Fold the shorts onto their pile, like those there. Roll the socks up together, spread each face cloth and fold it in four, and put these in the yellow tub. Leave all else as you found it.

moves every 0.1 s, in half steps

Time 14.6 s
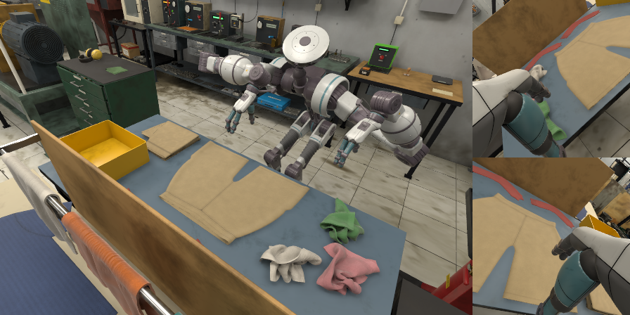C537 R515655520500600500425500434119t521486652i530630654m506630655e463612628 L626650461500600499575501566119t521514652i530370654m506370654e728670502

hold
B504500503
B516500511
B532500523
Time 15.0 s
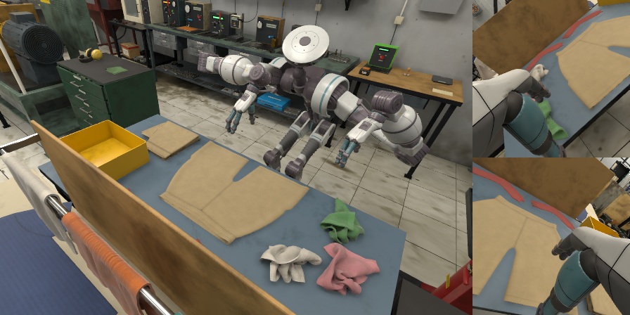C537 R515654516499600500426499432119t521486652i530630654m506630655e462612625 L627649460499600499574501567119t521514652i530370654m506370654e728670501

B547501533
B557502540
B562502544
B562502544
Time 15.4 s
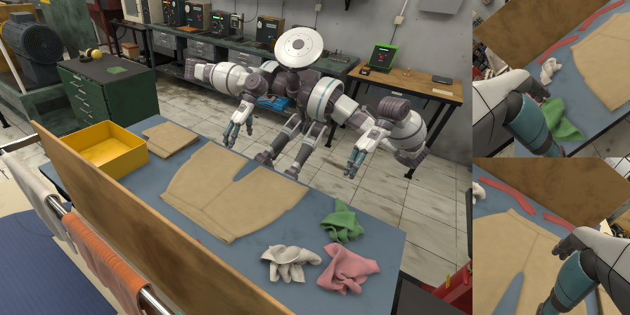C537 R513655487500600500434500425119t521486652i530630654m506630655e449612593 L630650443500600499566501575119t521514652i530370654m506370654e727670498

B556502540
B546501533
B532500523
B516500512
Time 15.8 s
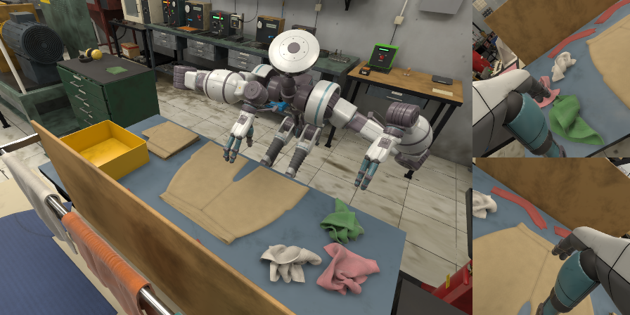C537 R513656466500600501441501419119t521486652i530630654m506630655e440612562 L633650432500600500560500580119t521514652i530370654m506370654e725670494

hold
hold
hold
hold
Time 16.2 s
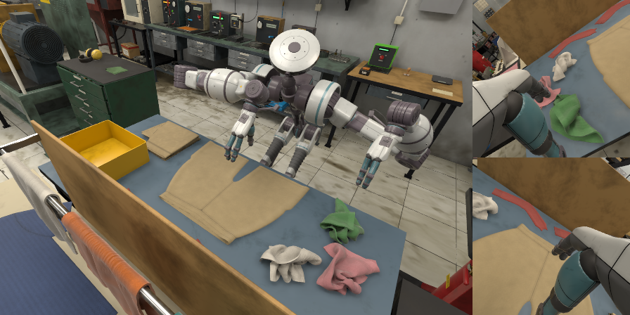C537 R514655467499600500441500419119t521486652i530630654m506630655e439612561 L635649433500600499560501580119t521514652i530370654m506370654e726670494

hold
hold
hold
hold
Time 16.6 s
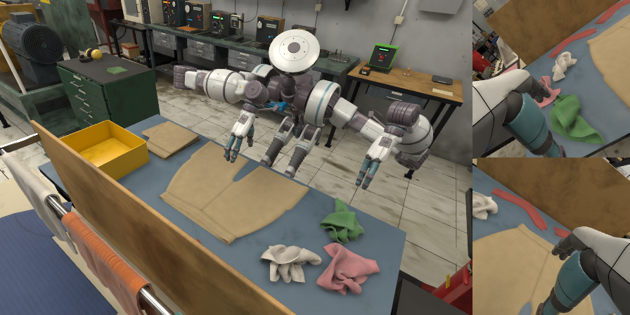C537 R514655466499600500441500419119t521486652i530630654m506630655e439612561 L634650433500600499560501580119t521514652i530370654m506370654e726670494

hold
hold
R498504487500494500500t500501500i500499500m500499500 L494504503500506500500t500499500i500501500m500501500
R498506476500488500500m500498500 L487508507500512500500m500502500
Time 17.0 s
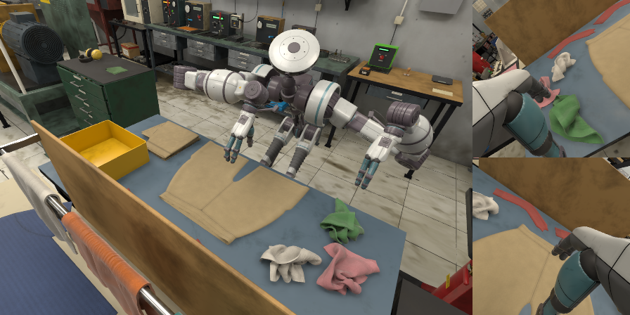C537 R513655465499600500443500418119t521487652i530628654m506630654e439612561 L634650433500600499561501579119t521513652i530372654m506370654e726670494

R495512462500480500500t500504501i500497501m500496500 L479514510500520500500t500496501i500503501m500504500
R494516452500476500500i500497501m500499500 L473518513500524500500i500503501m500501500
R492518442499472499500t500503501 L469522517500530500500t500497501
R494518438499470499500t500504501i500498500m500498500e503522489 L468524519501532501500t500496500i500502500m500502500
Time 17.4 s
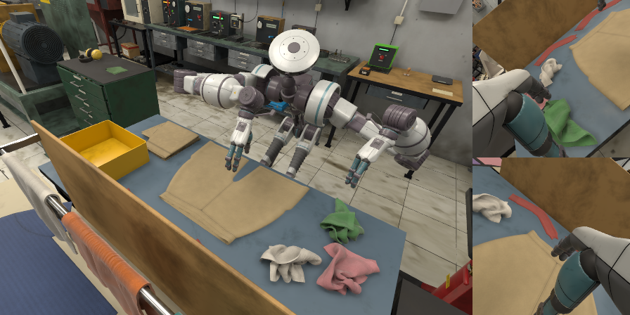C537 R513659455500600501458501409116t521491653i530625655m506628655e439617559 L628654436500600499575501567115t522509653i530375655m506372654e725671494

R492518436499468499500t500502500i500498500m500499500e501524490 L466524517501532501500t500498500m500501500
R492518436497468500500t500506501i500497501m500498500e504522487 L466524517501532501500t500494501i500503501m500502500
R492520436497468500500t500501500i500499500e506528483 L468524519500532500500t500498500i500501500
R494520435497468500500t500503500i500496500m500495500e508526480 L468522519501532501500t500497500i500504500m500505500
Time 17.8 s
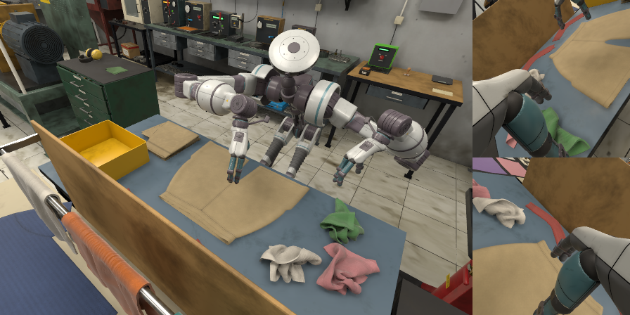C537 R511663442499600501480501402109t522495654i530622655m506626654e441621556 L621659440500600499588500548108t522504653i530378655m506374654e725671494

R494520435499468499500t500503499i500498499m500495500e510528479 L466524517501532501500t500498499m500505500
R494516435499468499500i500497499m500495500e513526476 L466522517501532501500t500497500i500503500m500505500
R492520436499468499500t500503500i500496500m500495500e514528474 L468526519501532501500t500497500i500504500m500505500
R492520436496468499500t500504500i500495500m500495500e517524472 L466524517501532501500t500496500m500505500
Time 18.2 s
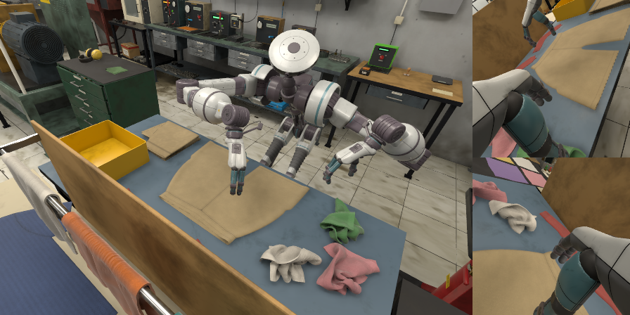C537 R510666429499600501502501400098t522499653i530617655m506618654e443626550 L615663443500600500596500527098t522501653i530383655m506382654e725669492

R491518435496468499500i500496500m500495500 L466522517501532501500i500503500m500505500
R494520435497468500500t500505500m500499500 L468522519500532500500t500496500i500503500m500505500
R494518435499468499500t500514501i500492501m500495500 L468524519500532500500i500503500m500505500
R495518436499468499500t500503500i500497500m500497500 L466524517501532501500t499496500i500503500m500505500
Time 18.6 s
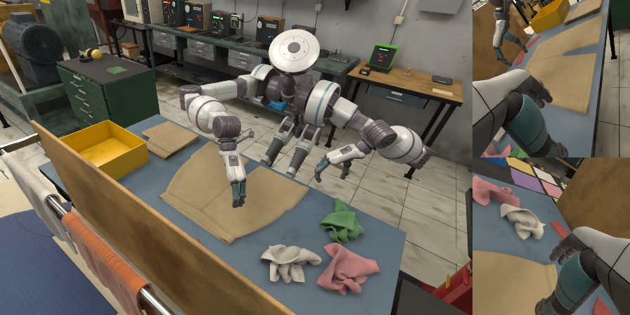C537 R509670416500600501525501403082t522509654i530610655m506614654e448631543 L608668447501600499600499505089t522496653i530386655m506388654e724665489

R492520436499468499500t500501500i500497500m500495500 L466524517501532501500i500503500
R492520436497468500500t500502500i500499500m500498500 L466522517501532501500t500496500i500503500m500504500
R494520435497468500500t500513500i500493500m500496500 L466524517501532501500t500496500i500503500
R494518435499468501500t500501500i500498500e556516446 L468524519501532501500t500495500i500503500m500504500
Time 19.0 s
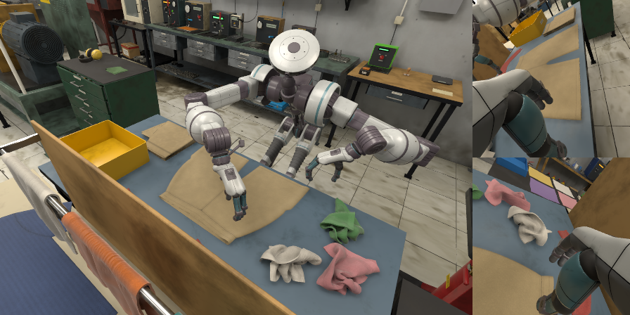C537 R508674404500600500546500411072t522515654i530605655m506609654e457637533 L601673451501600500598499482080t521492653i530390655m506392654e723657485

R494520435499468501500t500499500i500497500m500495500e563510441 L468524519500532503500i500503500m500503500
R494518438499470501500t500501500i500498500m500498500 L469522517500532503500t500496500i500503500m500504500
R494518443499472501500t500511499i500494500m500497500 L470520516501528501500i500504500
R497514452499476501500t500500499i500499500 L473516513500524500500t500498500m500502500
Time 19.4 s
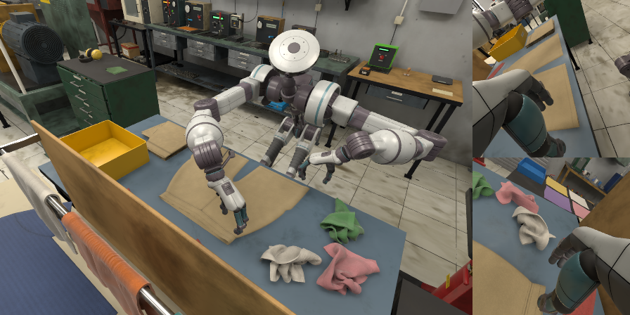C537 R506678391500600501564500423064t522519653i530602655m506606654e471639521 L595677454500600500593500462072t521487653i529395655m506396654e721645479

R497510466499484501500t500498500i500499500 L482512510500518500500i500504500
R497506477499490501500t500495500i500501500m500497500 L487508507500512503500t500496500i500501500m500501500
R497502489499494501500 Lt500499500
Li500501500
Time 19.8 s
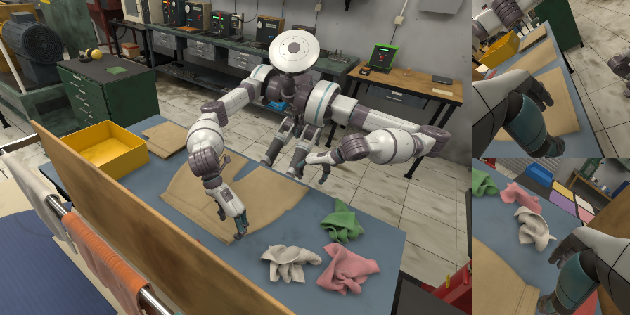C537 R506679387500600500569500428068t521514653i530602655m506603655e480639515 L592679456500600500589500455068t521485653i529396655m506397654e719637477

R500500500 L500500500500500500500
R500500500 L500500500t500501500
hold
R497506503t500501500 L497506503t500499500
